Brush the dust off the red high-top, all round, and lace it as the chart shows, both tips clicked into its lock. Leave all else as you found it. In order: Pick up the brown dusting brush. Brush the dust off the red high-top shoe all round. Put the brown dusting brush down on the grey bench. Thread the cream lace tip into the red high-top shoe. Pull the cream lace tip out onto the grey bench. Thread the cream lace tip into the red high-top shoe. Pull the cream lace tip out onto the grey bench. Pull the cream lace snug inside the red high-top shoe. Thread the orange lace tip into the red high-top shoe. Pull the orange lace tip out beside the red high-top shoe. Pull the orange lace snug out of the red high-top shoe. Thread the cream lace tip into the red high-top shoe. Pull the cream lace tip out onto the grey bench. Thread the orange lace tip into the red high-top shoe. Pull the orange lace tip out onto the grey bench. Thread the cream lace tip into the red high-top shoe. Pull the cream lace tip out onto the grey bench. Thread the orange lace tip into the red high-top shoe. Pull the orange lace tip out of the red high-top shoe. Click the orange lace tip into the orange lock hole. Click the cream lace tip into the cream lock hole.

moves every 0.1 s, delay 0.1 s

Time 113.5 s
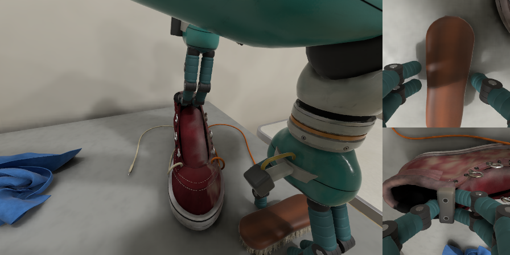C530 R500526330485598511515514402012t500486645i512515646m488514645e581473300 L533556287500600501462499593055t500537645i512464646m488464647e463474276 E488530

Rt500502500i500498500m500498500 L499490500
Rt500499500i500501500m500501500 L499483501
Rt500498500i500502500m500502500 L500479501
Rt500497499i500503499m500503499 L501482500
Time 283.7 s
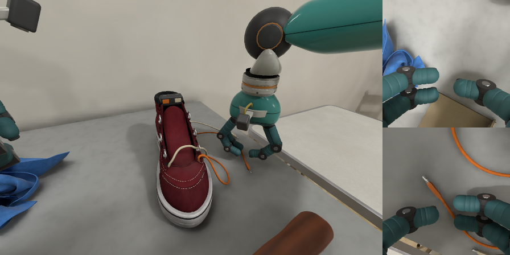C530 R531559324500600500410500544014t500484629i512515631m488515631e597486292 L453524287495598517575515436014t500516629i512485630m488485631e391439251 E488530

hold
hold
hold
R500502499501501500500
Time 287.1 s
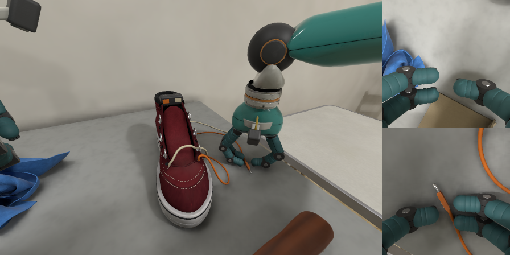C530 R532563322500600501406500533014t500484629i512515630m488515631e598488291 L453524287495598517575515436014t500516629i512485630m488485631e391439251 E488530

Rm500495500
Rt500503500i500495500m500495500
Rt500503500i500495500m500495500
Rt500504500i500495500m500495500
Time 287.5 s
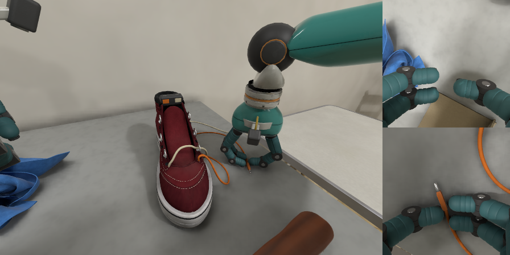C530 R532563322500600501406500533004t500489629i512510630m488509631e598488291 L453524287495598517575515436014t500516629i512485630m488485631e391439251 E488530

R500501500t500504500i500495500m500495500
Rt500499500i500500499m500494500
R500502500t500501499i500498499m500499499
Rt500503498i500496498m500498498
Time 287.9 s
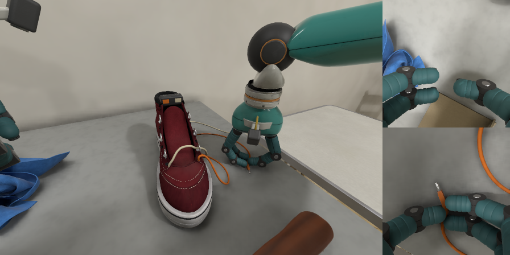C530 R532563322500600501406500533000t500491630i512507631m488504631e598488291 L453524287495598517575515436014t500516629i512485630m488485631e392439251 E488530

Rt500506497i500495498m500498498
hold
hold
R500501500
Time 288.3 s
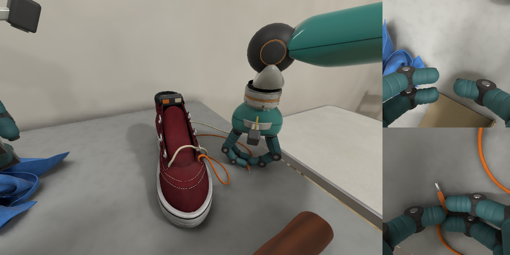C530 R532563322500600501406500533000t500491630i512507631m488502630e598488291 L453524287495598517575515436014t500516629i512485630m488485631e391439251 E488530

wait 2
R500496500
R499491500500501500500
R497482499501506500500
R494475497502513499500
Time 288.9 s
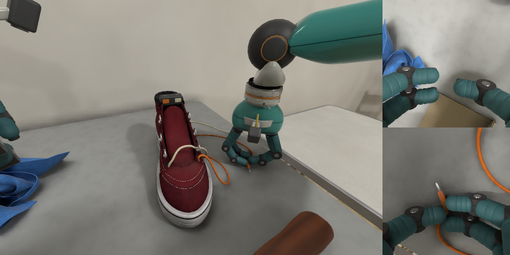C530 R532561322500600500406500534000t500491630i512508631m488502630e599488291 L453524287495598517575515436014t500516629i512485630m488485631e391439251 E488530

R487468493505528498500
R480464489508542498500
R477463487510549499500
R476464487511550500500
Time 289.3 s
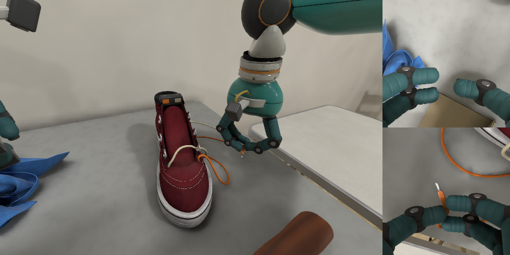C530 R527549320504600507425498567000t500491630i512508631m488502630e596484293 L453524287495598517575515436014t500516629i512485630m488485631e391439251 E488530

R474472486511547501500e470496511
R472482485511542502500e467490512
R471494484510536503500e465488512
R470502484509532503500e463490510
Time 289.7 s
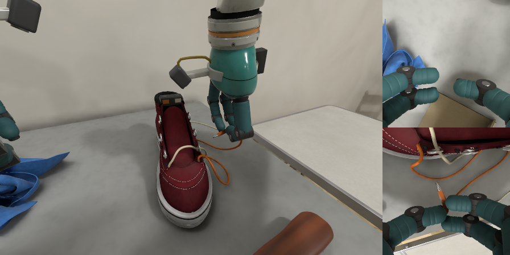C530 R516537314511598518484484597000t500491630i512508631m488502630e584481298 L453524287495598517575515436014t500516629i512485630m488485631e392439250 E488530

R470505484509530503500e462491508
R470505484510528504500e461490505
R476505487508523504500e468491503
R482503491506516503500e477495501
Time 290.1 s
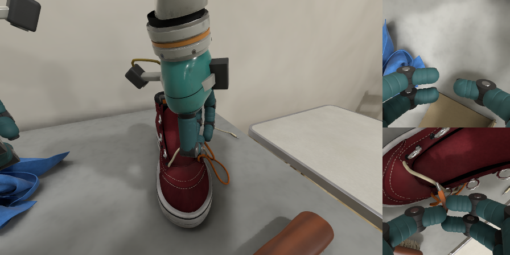C530 R504538307517595525528471591000t500491630i512508632m488502630e568477301 L453524287495598517575515436014t500516629i512485630m488485631e392439251 E488530

R491502495503509502500e488500500
hold
hold
hold
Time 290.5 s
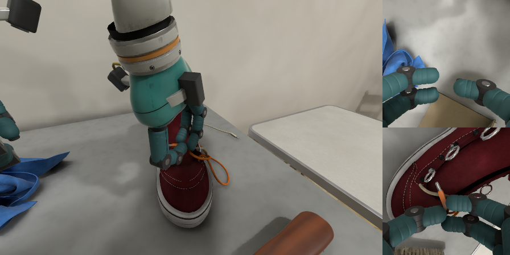C530 R499539305519594528543466584000t500491630i512508632m488502630e561476302 L453524287495598517575515436014t500516629i512485630m488485631e392439251 E488530

R500502500
R501505500
R502508499
R502509499
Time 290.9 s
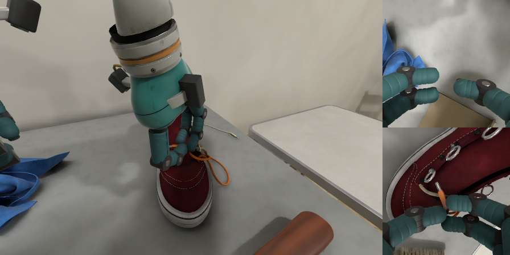C530 R499540305519594528543467584000t500491630i512508632m488502630e562477301 L453524287495598517575515436014t500516629i512485630m488485631e392439251 E488530

R500508499500499500500
R498505500
R497502501500500501500
R497501501500500502500
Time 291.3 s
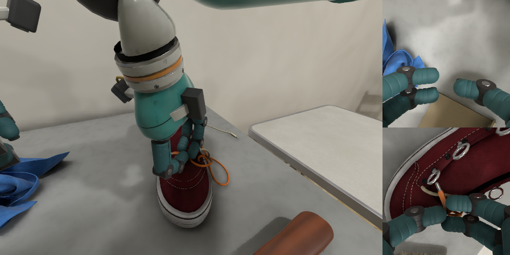C530 R499543304519594528542467584000t500491630i512508632m488502630e562478301 L453524287495598517575515436014t500516629i512485630m488485631e391439251 E488530

R496501501500499502500
R495501501499498503500
R495501501499498504500
R495501502499498504500
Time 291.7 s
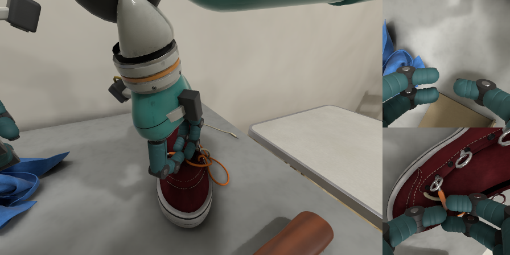C530 R498543305516595528542468585000t500491630i512508632m488502630e562479301 L453524287495598517575515436014t500516629i512485630m488485631e391439251 E488530

R495502502498498504500
R495502501498498505500
R495501501498498505500
R495500501499498505500
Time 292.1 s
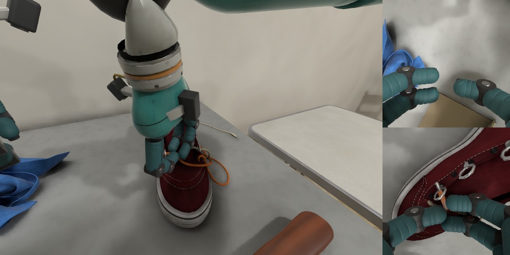C530 R495544305508596526542473587000t500491630i512508632m488502630e564480301 L453524287495598517575515436014t500516629i512485630m488485631e391439251 E488530

R497500501499498504500
R498501501499498503500
hold
R499500500
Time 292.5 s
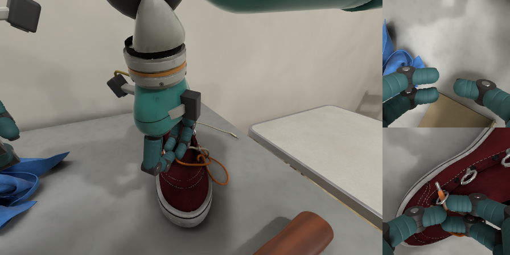C530 R493544306502597524541477589000t500491630i512508632m488502630e567481301 L453524287495598517575515436014t500516629i512485630m488485631e391439251 E488530

hold
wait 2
Ri500494497
Rt500502498i500497498m500502500
Rt500497499i500502499m500508501
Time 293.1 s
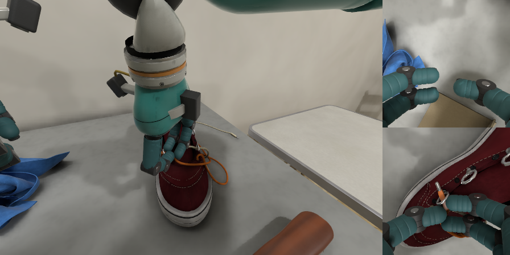C530 R493544306501597524540477589000t500491630i512508632m488502630e567481301 L453524287495598517575515436014t500516629i512485630m488485631e391439251 E488530

Rt500494500i500506499m500511501
Rt500493500i500507499m500510500
Rt500496500i500505500m500506500
Rt500498500i500502500
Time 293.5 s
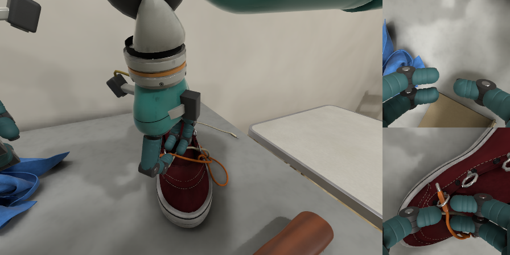C530 R493544306501597524540477589008t500487629i512512630m488511630e567481301 L453524287495598517575515436014t500516629i512485630m488485631e392439251 E488530

hold
hold
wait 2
R500498499
R500496499
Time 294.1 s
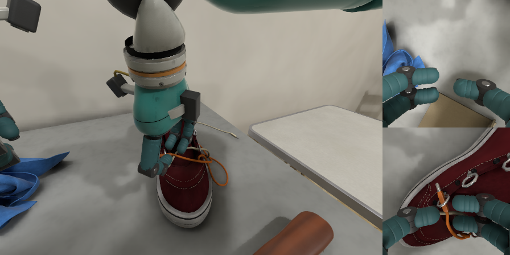C530 R493544306501597524540477589012t500485629i512514630m488514630e567481301 L453524287495598517575515436014t500516629i512485630m488485631e392439251 E488530

R501491499
R504487498
R512480498
R522473500 L501500501
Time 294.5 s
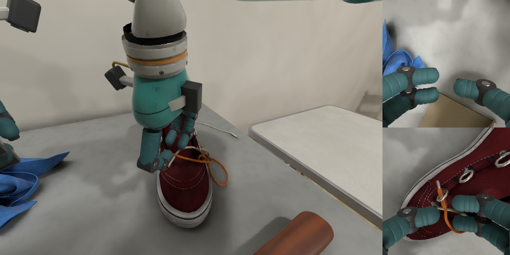C530 R494541305501597524540477589012t500485629i512514630m488514630e567479301 L453524287495598517575515436014t500516629i512485630m488485631e392439251 E488530

R532469502500497499500e532476499 L507503505499501500500
R538470504499492498500 L516507510498503500500
R542476511497480496500 L527511517498505500500
R545485516495468493500 L535514523497506500500
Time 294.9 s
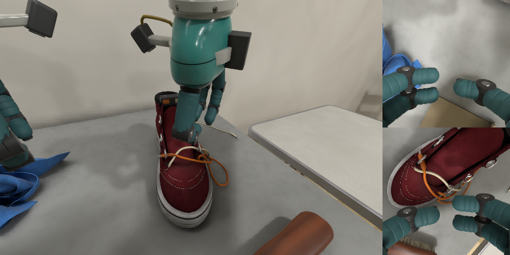C530 R506528306501597524535477591012t500485629i512514630m488514630e580470300 L456525289495599516574514434014t500516629i512485630m488485631e394440254 E488530

R546491519494461492500 L539516525496506500500
R545494520494457492500 L539516525497506500500
R543495520494456493500 L535515523498505499500e536513523
R543495520494455494500 L533514522498505499500
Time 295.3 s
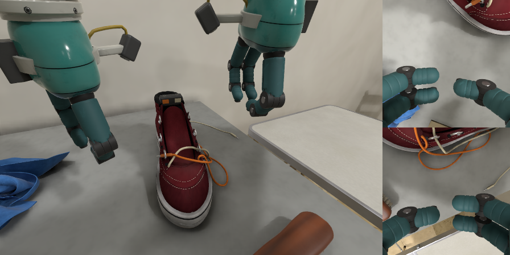C530 R525523313499599517482484597012t500485629i512514630m488514630e600464293 L472532299496599511568511427014t500516629i512485630m488485631e409447267 E488530

R537496517496462496500 L528514517498504500500
R528497513497471497500 L523514511
R517498508498482498500 L516511506500501499500
R506498503499492499500 L510508504
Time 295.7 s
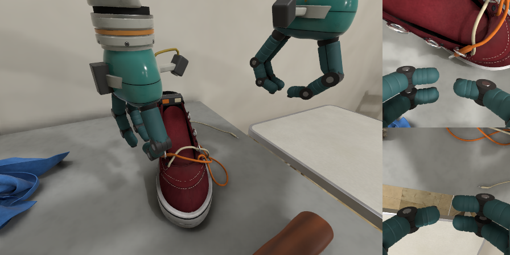C530 R541522320498600509433492574012t500485629i512514630m488514630e611460286 L484538306497600508564508423014t500516629i512485630m488485631e422453274 E488530

L505504502
hold
hold
R500501500 L500501500501500500500
